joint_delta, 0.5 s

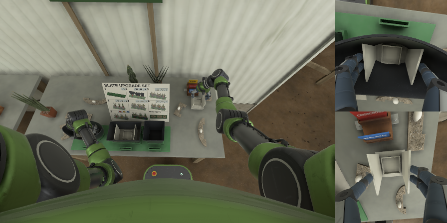R joints 7 32 45 41 -82 78, 634 -216 113, 0 1 -100, -5 -100 -1, 78, tips 0 -48 146, 12 47 147, -12 47 147. L joints 39 -1 88 -34 -64 -120, 372 528 103, 0 0 -100, -1 100 0, 119, tips 0 69 145, 12 -68 146, -12 -68 147. Torso joints 813. Base. Camera 96 2 997, 43 1 -90, 2 -100 0

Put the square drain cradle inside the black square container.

R481447659494419586485t500508500i500492500m500492500 L499497575516439458499t500499500i500500500m500501500 B500500500
